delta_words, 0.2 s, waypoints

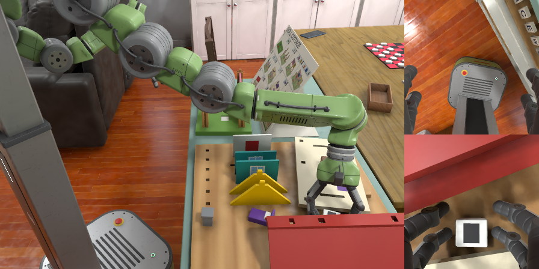R 283 632 537, -10 91 -41, -94 5 34, 51, tips 19 -34 146, 18 34 147, -18 34 147, -18 -34 146. L -249 552 1194, 0 100 0, 82 0 -58, 126, tips 18 74 147, 18 -74 147, -18 -74 147, -18 74 147. Base. Camera 679, -2 57 82, 100 4 0

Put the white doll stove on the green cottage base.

R right 0 close 10t500507500i500495500m500495500r500507500 L right 0 B500500500
